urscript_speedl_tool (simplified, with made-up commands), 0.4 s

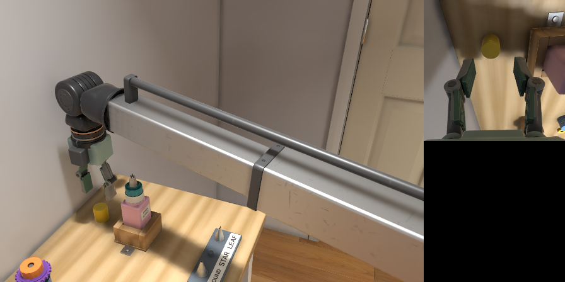R -242 541 683, 1 100 0, 92 -1 -40, 50. Base. Camera 1449, 0 52 85, 100 -1 0

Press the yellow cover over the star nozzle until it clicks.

speedl(in_tool([-0.001, -0.006, 0.024, 0.01, -0.01, -0.20]), a=5)
rq_move(122)
set_base([0.000, 0.000, 0.000])
